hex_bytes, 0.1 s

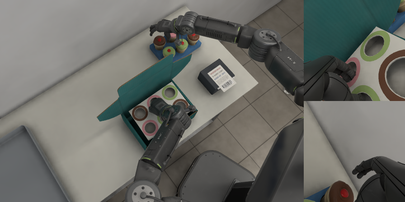R 43 1023 675, -12 99 6, -89 -14 43, 70, tips 13 -2 104, 20 80 106, 5 81 105, -9 34 55, -18 32 50. L 39 997 310, -3 100 -2, 60 0 -80, 17, tips 13 -24 105, 20 -53 105, 5 -53 105, -8 -34 55, -18 -33 49. Base. Camera 1139, 0 94 33, 100 -1 0

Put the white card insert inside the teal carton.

80080080080080080022E8008008008008008008008008008008008008008008008128028AD8047D87E6CDF800800800800800800800800800800800800800800800800800800
